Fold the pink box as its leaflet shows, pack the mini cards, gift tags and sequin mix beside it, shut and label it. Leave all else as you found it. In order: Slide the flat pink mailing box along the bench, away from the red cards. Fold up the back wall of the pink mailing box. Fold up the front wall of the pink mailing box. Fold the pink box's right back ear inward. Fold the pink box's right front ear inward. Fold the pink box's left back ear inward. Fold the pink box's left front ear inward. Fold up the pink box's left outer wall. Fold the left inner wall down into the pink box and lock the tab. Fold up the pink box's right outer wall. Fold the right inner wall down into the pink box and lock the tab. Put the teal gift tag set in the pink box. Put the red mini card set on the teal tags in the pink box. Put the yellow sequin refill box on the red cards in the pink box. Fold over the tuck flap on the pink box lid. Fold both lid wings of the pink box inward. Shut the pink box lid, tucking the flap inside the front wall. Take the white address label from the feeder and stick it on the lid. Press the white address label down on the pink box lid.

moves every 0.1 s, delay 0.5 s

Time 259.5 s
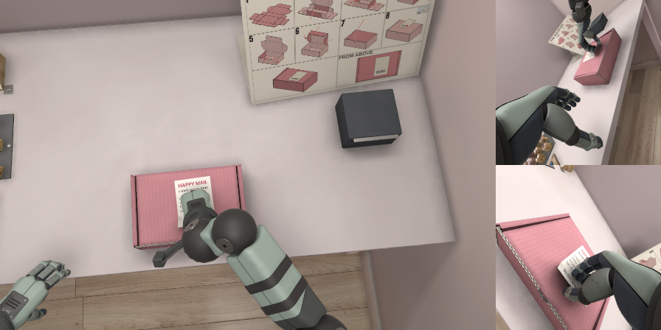C575 R475728282504599487473514595022t513521605i517555605m504556605r489557602e530682226 L410716245506599512455514412070t512502604i518420605m503419605r489419602e361648162

R502504497i500512499
R502504497
R502504497i500505500m500504501e502499500
R502504496i500501500m500503501e501498500
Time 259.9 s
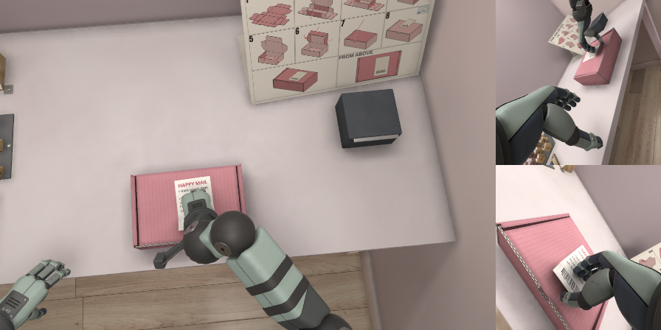C575 R476727281504599487473513595048t512507604i518567605m504569604r489569602e532682226 L410716245506599512455514412070t512502604i518420605m503419605r489419602e361648162

R502504496i500498501m500501502e503496501
R502504495i500496501m500500502
Ri500493501m500498502
Ri500493500m500496501
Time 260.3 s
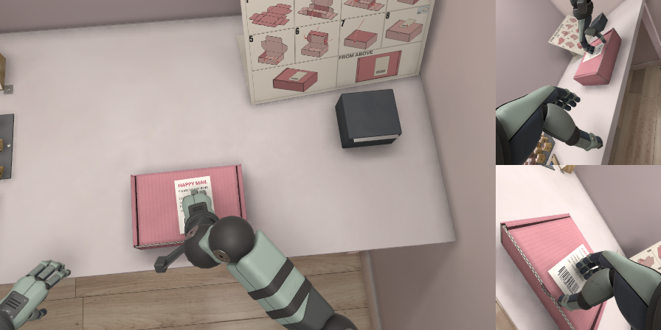C575 R476727280503599488473513595057t512507605i518579604m503576604r489571602e533680226 L410717245506599512455514412070t512502604i518420605m503419605r489419602e361648162

Ri500494500m501494501
Rm501493501
Rm501491501
Rm500491500
